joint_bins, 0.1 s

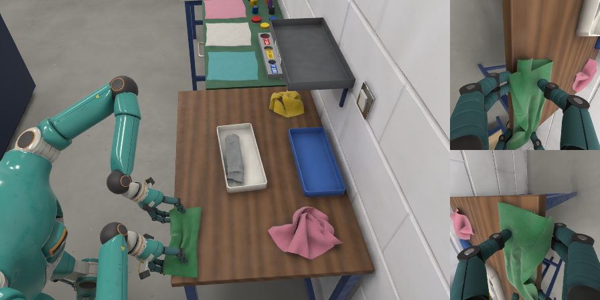R joints 108 57 -76 130 51 -91 -82, 512 -85 13, 61 0 -79, -79 -1 -61, 48, tips 0 -31 144, 12 34 146, -12 34 146. L joints 136 57 -105 132 -123 73 112, 505 86 24, 61 0 -79, 79 -1 61, 42, tips 0 30 145, 12 -30 146, -12 -30 146. Torso joints 367. Base. Camera 641 -573 1045, 4 68 -74, 100 -6 -1

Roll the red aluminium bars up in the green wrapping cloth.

128 128 128 129 129 127 128 60 128 127 128 128 128 128 128 128 128 128 128 128 129 129 128 128 76 128 128 128 128 128 128 128 128 128 128 128 128 128
